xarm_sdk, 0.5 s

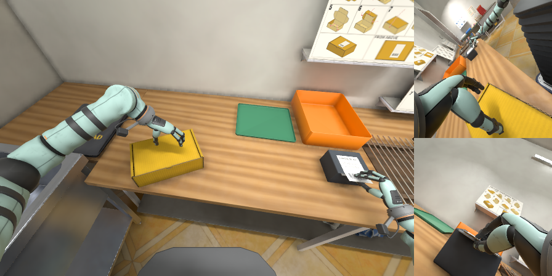R 384 -538 900, 78 24 -58, 61 -8 79, 5, tips 13 31 105, 18 47 107, 4 50 106. L 477 134 982, 0 -1 -100, -1 100 -1, 74, tips 12 4 104, 18 -82 105, 3 -83 106. Base. Head 0 45. Camera 106 -1 1433, 66 0 -75, 0 -100 0
right.set_servo_cartesian([384.2, -537.5, 899.7, 126.1, -12.3, 98.5])
right.set_gripper_position(50)
right.move_thumb(12.8, 30.8, 105.2)
right.move_index(17.7, 46.5, 106.6)
right.move_middle(3.5, 49.9, 106.2)
left.set_servo_cartesian([477.3, 134.4, 982.4, -179.7, 0.1, -179.7])
left.set_gripper_position(776)
left.move_thumb(12.4, 3.9, 104.2)
left.move_index(18.2, -82.0, 105.1)
left.move_middle(3.2, -82.6, 105.5)
base.move(0.0, 0.0, 0.0)
head.move(0.0, 45.0)

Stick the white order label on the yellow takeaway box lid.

right.set_servo_cartesian([385.0, -537.2, 898.6, 126.2, -12.4, 98.5])
right.set_gripper_position(0)
right.move_thumb(13.9, 45.7, 99.3)
right.move_index(16.8, 34.0, 101.5)
right.move_middle(3.4, 44.0, 103.2)
left.set_servo_cartesian([477.8, 134.5, 982.1, -179.7, 0.1, -179.7])
left.set_gripper_position(772)
left.move_thumb(12.6, 3.8, 104.6)
left.move_index(18.1, -81.9, 105.2)
base.move(-0.1, 0.0, 0.0)
